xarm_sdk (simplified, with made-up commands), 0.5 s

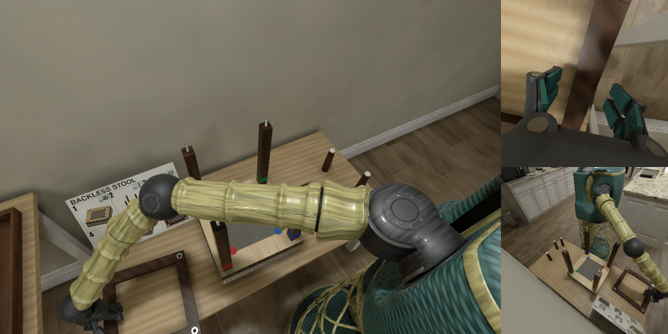R 805 -571 39, 0 0 -100, 98 -20 0, 82. Base. Camera 445 -172 1181, -32 -50 -80, -85 52 1
arm.set_servo_cartesian([805.2, -570.6, 39.4, -180.0, 0.0, 78.4])
arm.set_gripper_position(623)
base.move(0.0, 0.0, 0.0)

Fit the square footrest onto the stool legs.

arm.set_servo_cartesian([804.7, -571.5, 20.0, -180.1, 0.0, 78.5])
